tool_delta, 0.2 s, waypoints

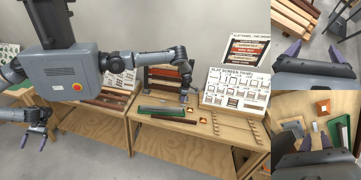R 374 766 904, 0 100 0, -34 0 -94, 34. L -625 709 446, -20 59 -79, -97 -22 8, 94. Base. Camera 840, -2 58 81, 100 4 0

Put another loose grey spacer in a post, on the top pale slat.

R500500503500500500500
